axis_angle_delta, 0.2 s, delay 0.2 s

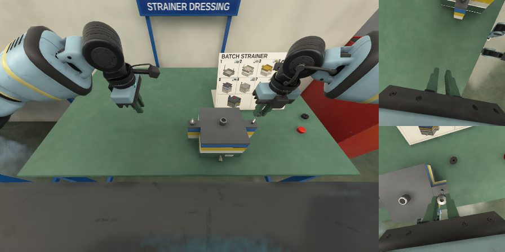R 465 -264 215, 8 0 -100, 0 -100 0, 20. L 465 174 245, 15 -1 -99, -99 -1 -15, 16. Base. Head 0 54. Camera 151 0 569, 58 0 -81, 0 -100 0

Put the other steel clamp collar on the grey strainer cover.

right position: 0.0 0.0 -1.0; rotation: 0.39 -0.54 0.75 0.1; gripper: 1.3
head: -0.1 0.0
